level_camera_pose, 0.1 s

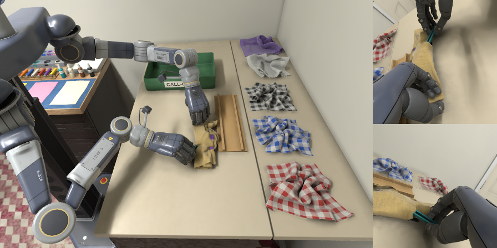R -30 614 490, 57 82 2, 77 -53 -35, 4, tips 17 37 124, 23 57 126, 4 55 126, -12 51 121, -28 51 109. L -13 624 667, -2 100 8, -30 -8 95, 13, tips 15 -33 124, 21 -61 125, 5 -61 125, -12 -62 122, -27 -64 109. Base. Camera 641, -5 70 72, 100 7 0
R492653372557582502577447465004t500500500i500500500m500500500r500500500l500500500 L497656417498600508470492595013t500500500i500500500m500500500r500500500l500500500 B500500500

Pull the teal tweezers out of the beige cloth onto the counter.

R492654371557582502577447465000t502529486i498483493m501491495r500496499 L497657417498600509470491595016i500496501m499498501
